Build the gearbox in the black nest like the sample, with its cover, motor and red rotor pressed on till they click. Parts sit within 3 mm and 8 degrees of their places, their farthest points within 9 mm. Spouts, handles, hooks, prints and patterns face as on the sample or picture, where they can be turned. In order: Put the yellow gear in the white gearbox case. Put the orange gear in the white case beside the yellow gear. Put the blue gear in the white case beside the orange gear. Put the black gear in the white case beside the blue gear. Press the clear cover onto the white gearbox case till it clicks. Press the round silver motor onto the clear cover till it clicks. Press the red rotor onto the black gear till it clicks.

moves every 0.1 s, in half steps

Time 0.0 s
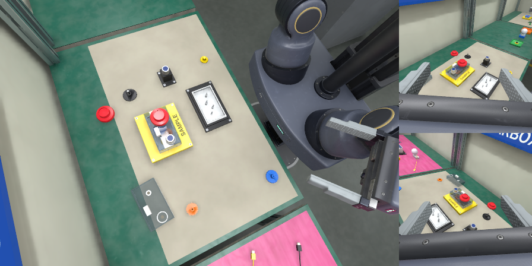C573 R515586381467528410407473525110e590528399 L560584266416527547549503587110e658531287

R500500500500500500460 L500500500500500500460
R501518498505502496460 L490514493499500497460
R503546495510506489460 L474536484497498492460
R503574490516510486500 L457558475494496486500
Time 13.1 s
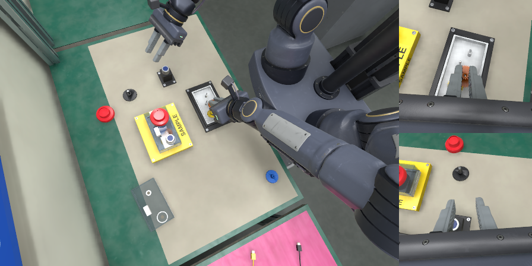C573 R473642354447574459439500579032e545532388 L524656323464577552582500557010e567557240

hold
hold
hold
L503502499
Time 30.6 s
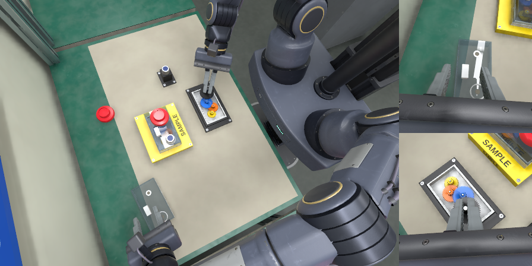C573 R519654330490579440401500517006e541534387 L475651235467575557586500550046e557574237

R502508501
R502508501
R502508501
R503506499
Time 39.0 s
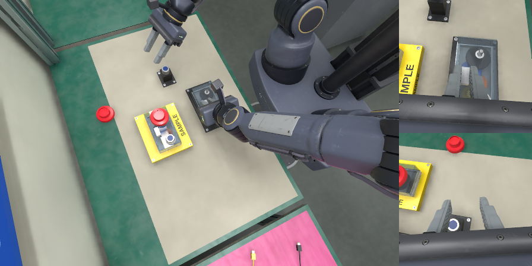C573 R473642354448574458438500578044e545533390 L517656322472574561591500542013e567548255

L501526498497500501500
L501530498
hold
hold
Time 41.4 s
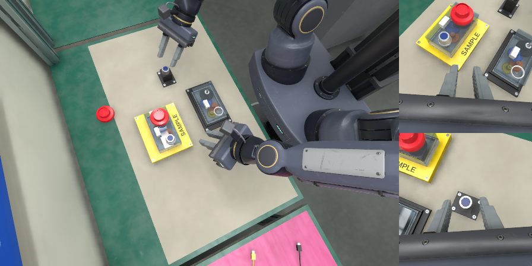C573 R484647354463581455423500563044e546532389 L515640284445574538557501582023e592535247

L497496419502468501500
L498498422500470500500
L498502438500478500500
L499506459500486500500
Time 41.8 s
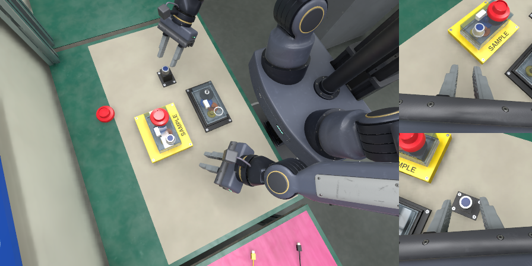C573 R484647354463581455423500563044e546532389 L514641269438574527540500592023e598536241

L501506480
hold
hold
hold
hold
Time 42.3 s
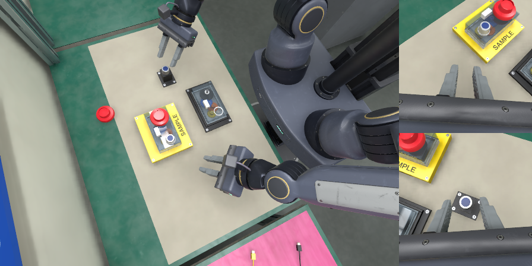C573 R484647354463581455423500563044e546532389 L514641268438574526539500592023e598537240

R494522490500498500496
R488544480
R489548486
R497536494499500502500
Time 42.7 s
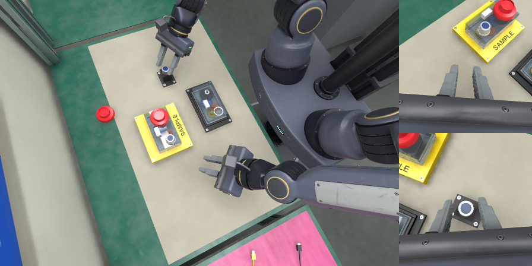C573 R482656351463581455422500563040e537537388 L514641268438574526539500592023e598537239

R501518498
hold
hold
R502498501500500500460 L501500498500498500500
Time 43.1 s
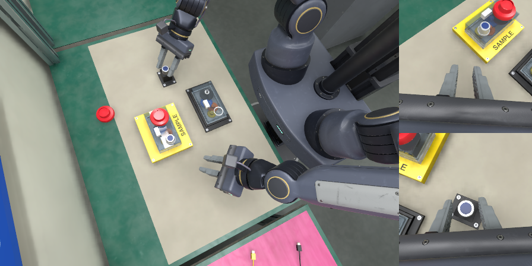C573 R482657351463581454422500563033e534538389 L514641268438574526538500592023e598537239

hold
hold
hold
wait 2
R503482499
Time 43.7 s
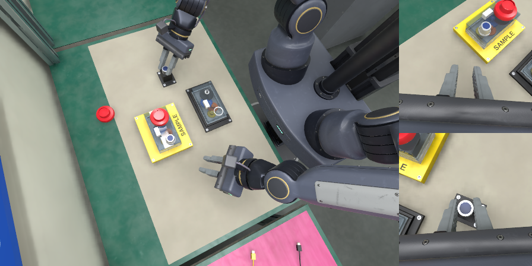C573 R482657351463581454422500563024e534538389 L514641267438574525538500593023e598537239

R503464499
R503452499
R506446497500498500500
R530452477500490500500
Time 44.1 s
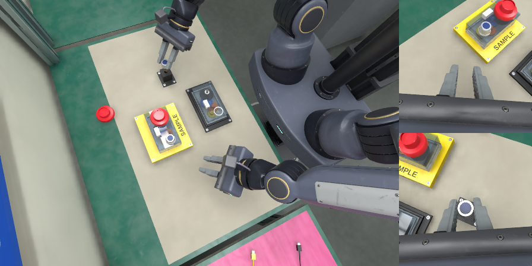C573 R483646350464581454421500561024e543533388 L514641267438574525538500593023e598537239

R557464455500482500500
R574472439500476500500
R584476433500470500500 L502498501
R588480431498466499500
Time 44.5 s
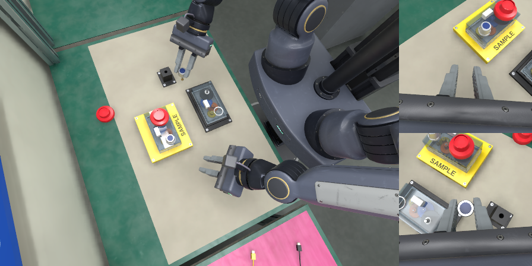C573 R499640336473581448410499545024e553529389 L514641268438574525538500593023e598537239

R588482431498466499500
R588486431500466500500
R588492431500466500500
R584506433500468500500
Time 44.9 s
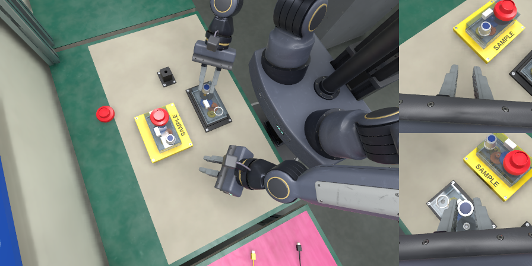C573 R518639321487581443402499520024e557528389 L514641268438574525538500593023e598537239

R580518438498470499500
R555530459498476499500
R531538480500484500500
R513526493500492500500
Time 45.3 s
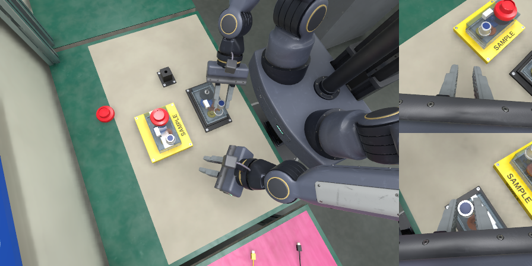C573 R529646313497581441400500504024e548530383 L514641267438574525538500593023e598537239

hold
hold
hold
hold
R500500500
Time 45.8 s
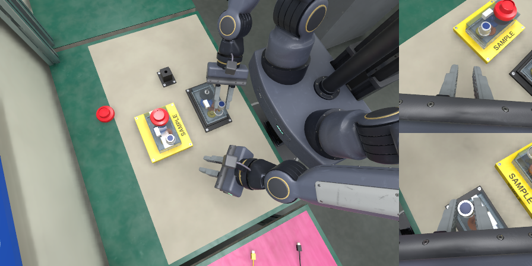C573 R529646313497581441400500504024e546531383 L514641267438574525538500593023e598537239

R498506499
R497510501
R500510500
R502508501
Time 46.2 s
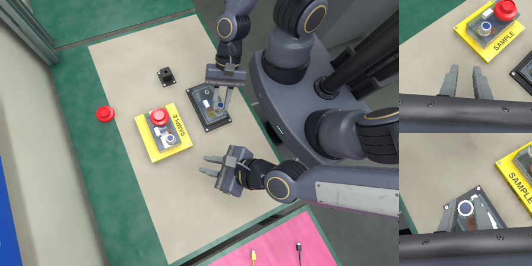C573 R528648313497581441400500504024e544532383 L514641267438574525538500593023e598537239

R502508501
R502508501
hold
hold
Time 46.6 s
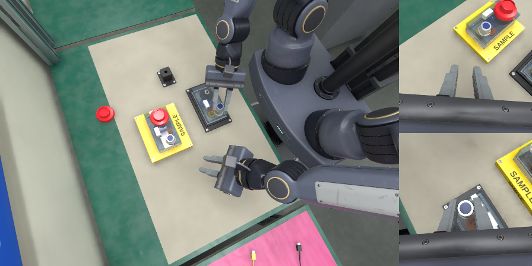C573 R528649313497581441400500504024e541533383 L514641267438574525538500593023e598537239

hold
R502512501
R502524501
R502528501498500499500
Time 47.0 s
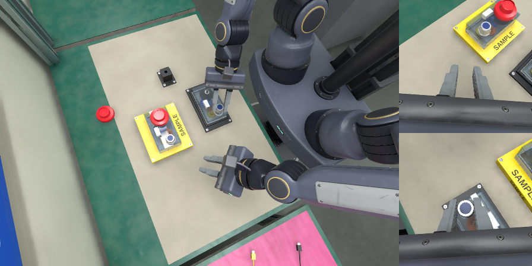C573 R528652313498581441400500504024e537536383 L514641267438574525538500593023e598537239

R502528501
R502522501
R500518500
R502524501
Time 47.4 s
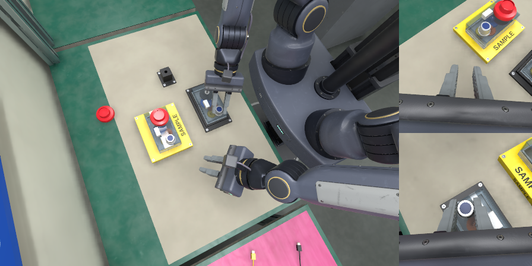C573 R528655312497580440400500504024e534537379 L514641268438574525538500593023e598537239

R501530503
hold
hold
R501520503
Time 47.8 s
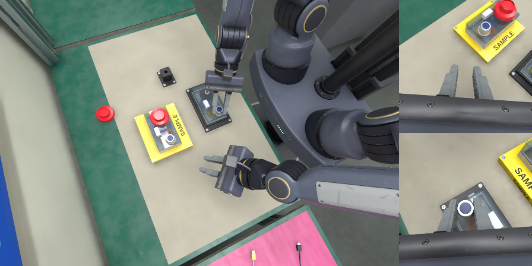C573 R528656312497579438400499504024e533537378 L514641267438574525538500593023e598537239

R501512503e493506501
R501506503e495504506
R499502502505500498510e497502505
R499502502504500500500e497500501
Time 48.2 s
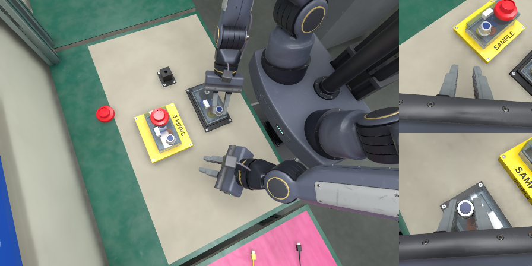C573 R528656312498580440400500504024e534538380 L514642267438574525538500593023e598537239

hold
hold
hold
hold
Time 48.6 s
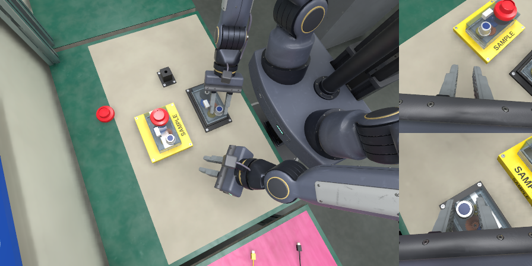C573 R528656312497581441400500504034e533538381 L514641267438574525538500593023e598537239

R504498502
R504486502
R504472502
R502470501
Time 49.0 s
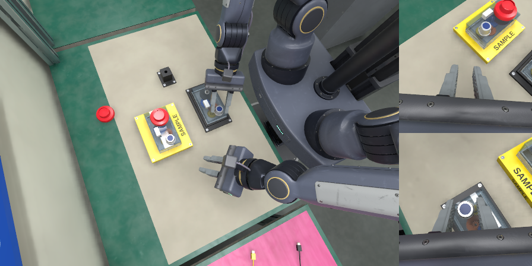C573 R528653313497581441400500504034e536537385 L514641267438574525538500593023e598537239

R502480501
R503490499
hold
hold
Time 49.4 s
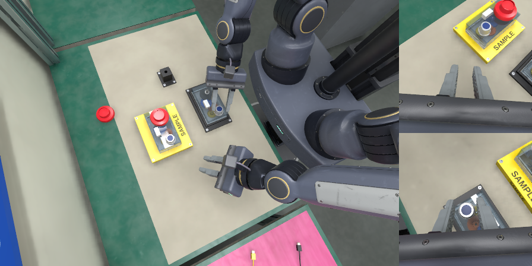C573 R529650312497581441400500504034e539535385 L514641267438574525538500593023e598537239

R500500500500500500466
hold
R502500501
hold
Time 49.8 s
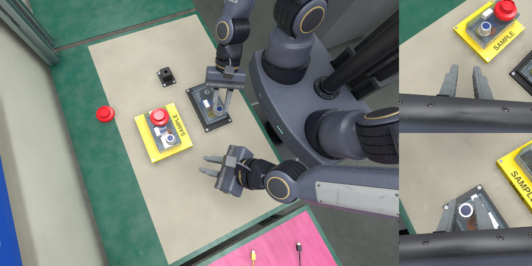C573 R528650312497581441400500504018e539535385 L514641267438574525538500593023e598537239

hold
hold
hold
R502504501
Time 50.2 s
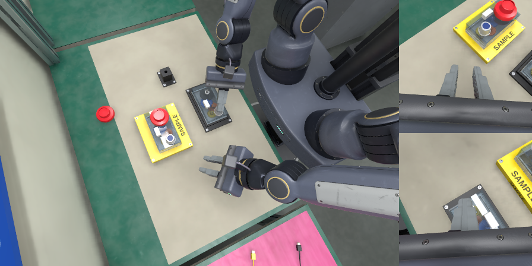C573 R528650312497581441400500504000e539535385 L514641267438574525538500593023e598537239

R502510501
R502514501e479510493
R503516499
R502520501500500500500
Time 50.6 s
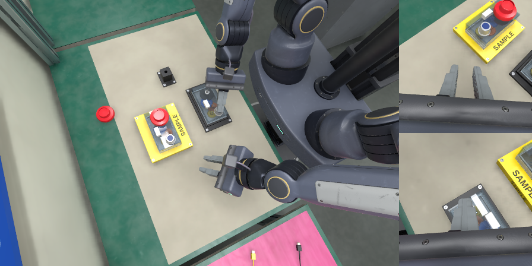C573 R529652312497580440400500504000e536536385 L514641268438574525538500593023e598537239

R501526503
R501528503
R501530503
hold
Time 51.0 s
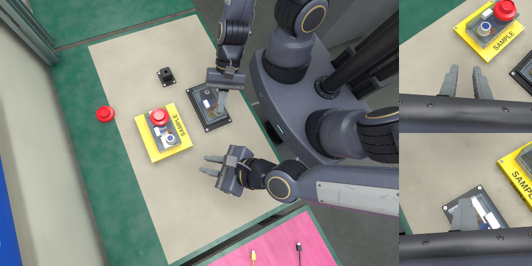C573 R529652312496579439400498504000e536536383 L514641268438574525538500593023e598537239

R498500499500500500510 L498500499
R498500499500500500505
hold
hold
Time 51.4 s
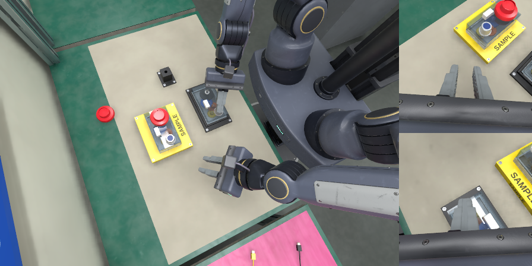C573 R528652312496578438400498504004e537536383 L513641267438574525538500593023e598537239

hold
R502500501
R502484501
R497466501500500500540
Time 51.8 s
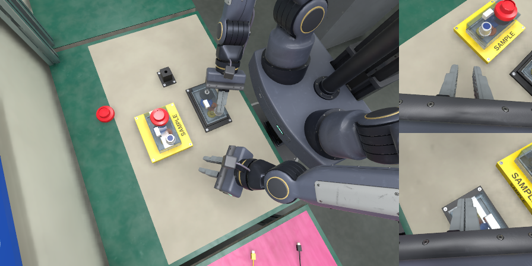C573 R528651312496579438400499504000e538536385 L513641267438574525538500593023e598537239

R471460503500504500540 L504498502
R440464503500508500540
R414480505500512500540
R402496506500514500537
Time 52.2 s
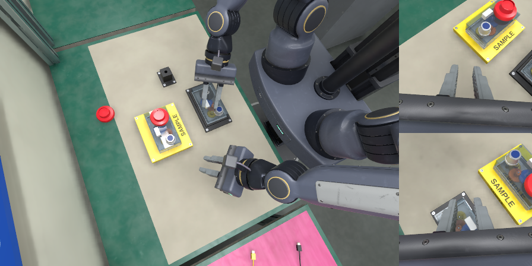C573 R516644312493579438400498510033e544532384 L514641267438574525538500593023e598537239

R395506507500514500500
R398508506500514500500
R395510507498516499500
R396510505498516499500
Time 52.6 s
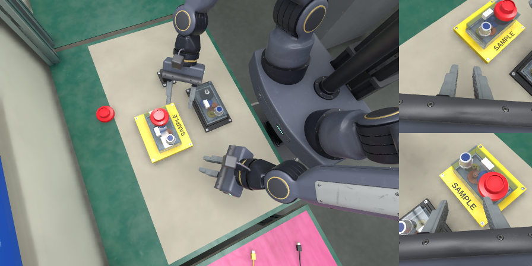C573 R493646313487578439402499520055e536536378 L514641267438574525538500593023e598537239

R398510506499516502500
R398510506499516502500
R398510506499516502500
R395512507500516500500
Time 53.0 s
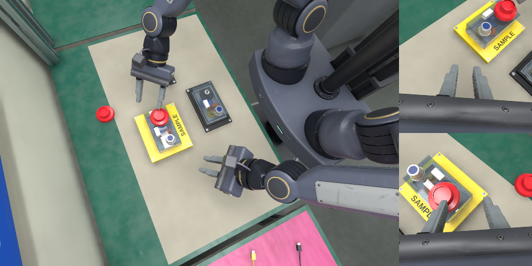C573 R469648315480578441405500532055e526542372 L513641267438574525538500593023e598537239

R398512506500516500500
R398512506499514502500
R400512507499514502500
R402516506499516502500
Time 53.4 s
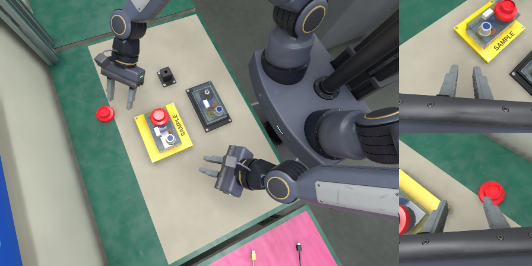C573 R446651316474578443409500542055e517552365 L513641267438574525538500593023e598537239

R423518505499512502500
R449518503499508502500
R472512501
hold
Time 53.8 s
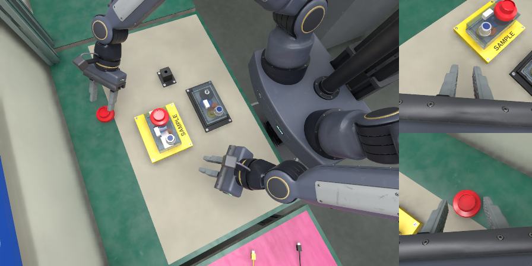C573 R434655316470578445412500548055e511560362 L513641267438574525538500593023e598537239

hold
hold
R495520488500500500494
R490540477498500499500
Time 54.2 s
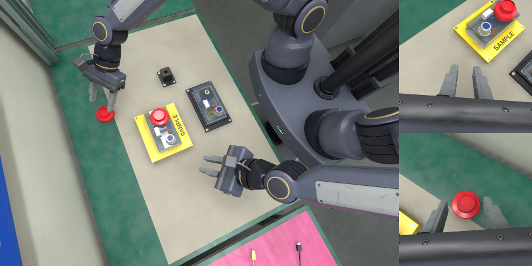C573 R433657315469578445412500548055e510562361 L514641267438574525538500593023e598537239

R492542480
R497534492
R501518498
hold
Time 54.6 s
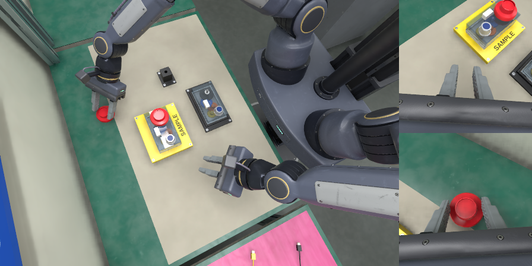C573 R432665313470577444412500548049e507567360 L513641267438574525538500593023e598537239

hold
R502498501500502500460
R502498501500502500460
R502498501500500500465
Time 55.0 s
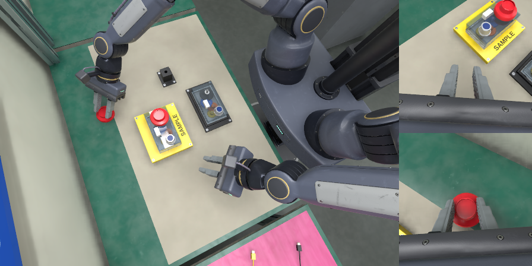C573 R432665313469577444413501549034e507567360 L513641267438574525538500593023e598537239

hold
hold
hold
R509468500500496500500
R521438504500492500500
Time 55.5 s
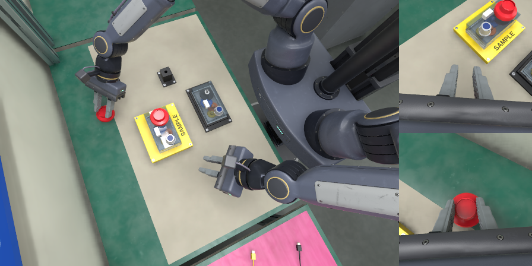C573 R432662313470577444412501548033e508566360 L513641267438574525538500593023e598537239

R547424509500490500500
R572430513500486500500
R590446517500484500500
R603466522500482500500
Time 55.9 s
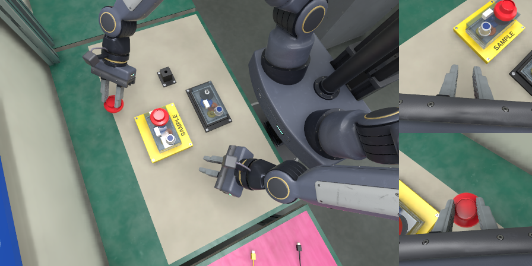C573 R446648315475577442408500539033e518551366 L514641267438574525538500593023e598537239

R609482520500482500500
R611492521501484498500
R614496523501484498500
R613498525500484500500
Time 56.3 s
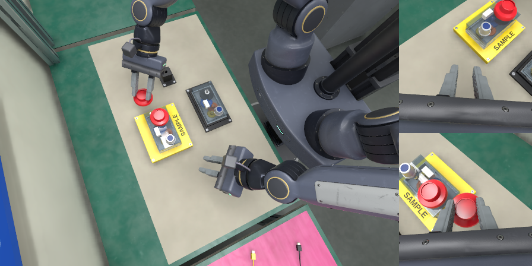C573 R470645320483577439404500528033e528541376 L513641267438574525538500593023e598537239

R611498524498482499500
R610498523499482497500
R610498523501484498500
R610498523500484500500
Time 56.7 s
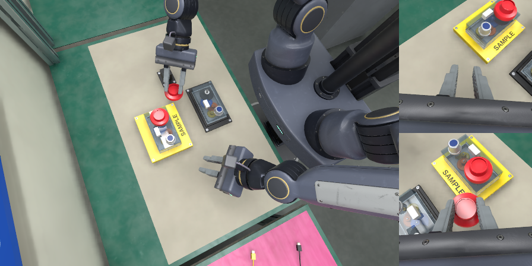C573 R494645325490577437401500515033e538535384 L513641267438574525538500593023e598537239

R611502524500484500500
R606506521501484498500
R586512517501488498500
R557516512500492500500
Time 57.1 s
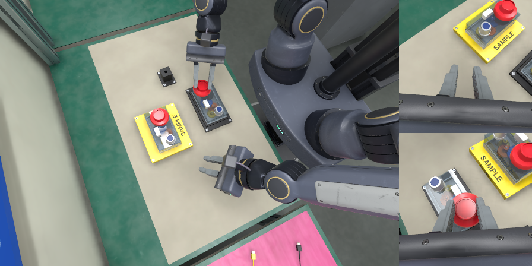C573 R516646330497577437400500505033e547532390 L514641267438574525538500593023e598537239

R529512506
R510504503
hold
R502498501
hold
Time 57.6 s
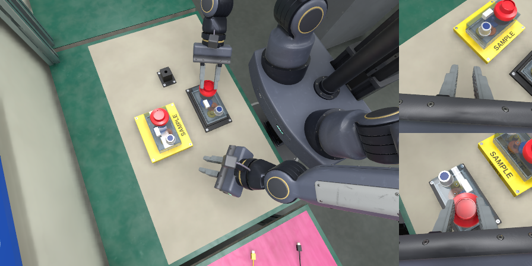C573 R519648331498577437400500503033e547532391 L513641267438574525538500593023e598537239

R502504501
R500508500
R500510500
R502510501
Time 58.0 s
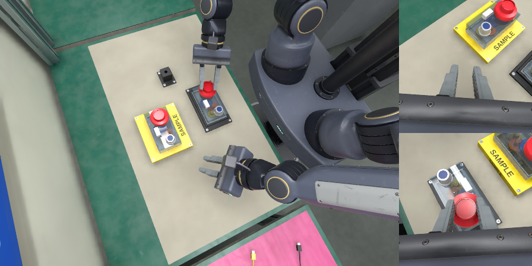C573 R519650331498577437400500503033e544533390 L513641267438574525538500593023e598537239

R502508501
R502508501
R503506499
hold
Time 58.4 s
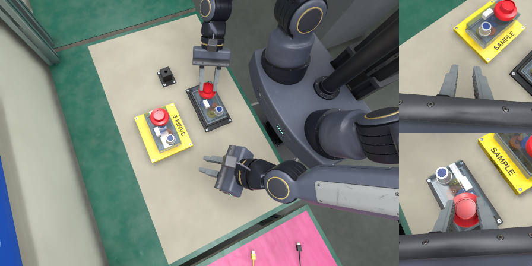C573 R519651331498577437400500503033e542534390 L513641267438574525538500593023e598537239

hold
R502506501
R502512501
R502518501
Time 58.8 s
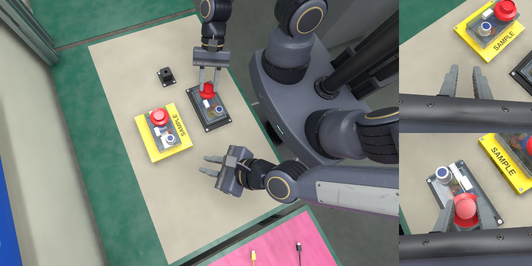C573 R519652330498577436400500503033e541535391 L514641267438574525538500593023e598537239

R502526501
R502526501
hold
R501524503505500498500
hold
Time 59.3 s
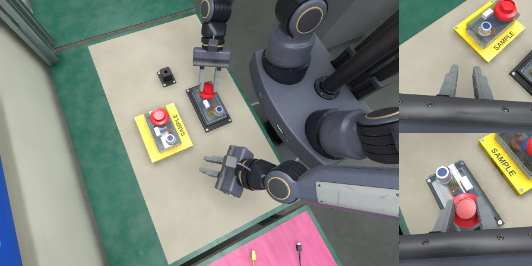C573 R519652330498576435400500502033e540536391 L514641267438574525538500593023e598537239

hold
R501516503
R501510503
R502504501
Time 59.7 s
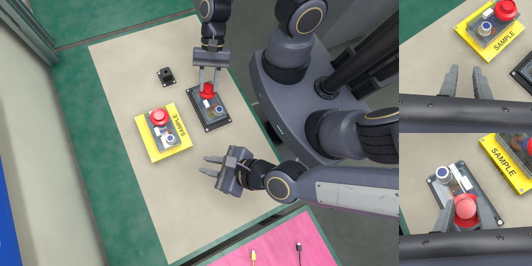C573 R519652330498576435400500502033e540535391 L514641267438574525538500593023e598537239

R501502503504500500510
hold
R501500503
R502500501
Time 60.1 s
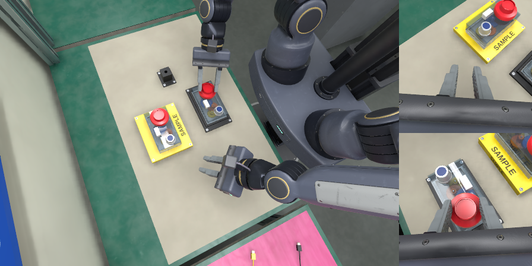C573 R519652331499577436400500502043e541535390 L514641267438574525538500593023e598537239

R503496499
R502480501
R500462504
R494444515
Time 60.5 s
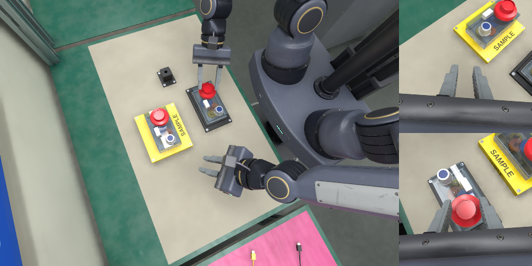C573 R519648331498577436400500502043e546532391 L513641267438574525538500593023e598537239

R486434531
R480438552
R475444566
R478460556
